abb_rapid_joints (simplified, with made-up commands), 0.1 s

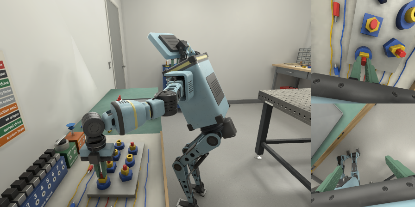R joints 160 66 -85 123 -48 115 -113, 307 -303 331, 0 0 -100, 0 -100 0, 110. L joints 113 112 -89 54 -87 88 -119, 112 846 73, 0 0 -100, -88 -47 0, 11. Torso joints 398. Base. Camera -337 1185 528, 48 -81 -33, -87 -49 -4
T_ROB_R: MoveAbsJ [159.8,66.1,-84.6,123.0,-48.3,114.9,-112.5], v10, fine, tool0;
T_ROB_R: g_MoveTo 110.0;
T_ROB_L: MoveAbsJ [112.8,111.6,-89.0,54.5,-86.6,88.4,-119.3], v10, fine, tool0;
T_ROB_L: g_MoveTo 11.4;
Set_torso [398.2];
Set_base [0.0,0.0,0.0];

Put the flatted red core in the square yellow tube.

T_ROB_R: MoveAbsJ [159.8,66.0,-84.6,123.0,-48.2,114.9,-112.4], v10, fine, tool0;
T_ROB_L: MoveAbsJ [112.9,111.6,-89.4,54.5,-86.5,88.1,-119.3], v20, fine, tool0;
T_ROB_L: g_MoveTo 22.4;
